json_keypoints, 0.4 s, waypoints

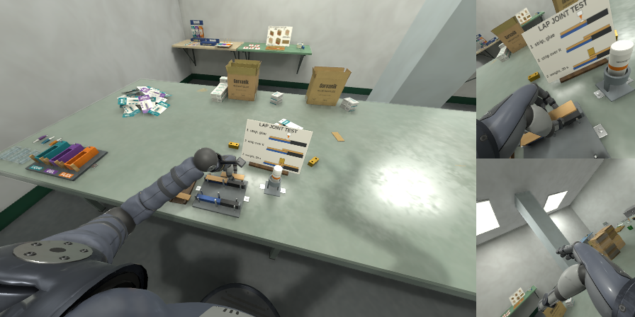R 540 -277 717, 94 33 -2, 31 -88 37, 96, tips 15 -12 123, 21 106 124, 4 106 125, -13 107 122, -28 104 102. L 526 168 81, 2 -21 -98, -100 -6 0, 10, tips 15 -31 124, 15 -66 125, 6 -45 62, -10 -42 56, -22 -42 51. Base. Head 17 45. Camera 128 24 609, 67 21 -71, 30 -95 0
{"right": {"points": [426.4, -316.8, 719.4, 521.5, -226.6, 695.2, 557.9, -328.2, 737.8], "thumb": [14.9, -12.0, 123.1], "index": [21.1, 105.6, 124.2], "middle": [3.9, 106.3, 125.3], "ring": [-12.6, 106.7, 121.6], "little": [-28.1, 104.4, 102.2]}, "left": {"points": [524.0, 192.8, 198.1, 511.1, 166.9, 80.7, 540.7, 168.7, 80.8], "thumb": [15.1, -31.0, 123.7], "index": [15.2, -65.9, 125.0], "middle": [6.4, -45.2, 62.4], "ring": [-9.9, -42.4, 55.9], "little": [-21.8, -41.9, 50.8]}, "base": [0.0, 0.0, 0.000], "head": [0.304, 0.788]}

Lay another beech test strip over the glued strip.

{"right": {"points": [426.4, -316.2, 718.6, 521.6, -226.0, 694.4, 557.9, -327.6, 737.1]}, "left": {"points": [520.7, 190.8, 194.4, 514.0, 166.7, 76.6, 534.0, 167.7, 76.9], "thumb": [16.5, -42.4, 120.4], "index": [16.7, -53.4, 121.4], "middle": [6.4, -44.4, 63.2], "ring": [-10.4, -41.9, 56.4], "little": [-21.2, -41.0, 51.5]}, "base": [0.1, 0.0, -0.001], "head": [0.302, 0.787]}
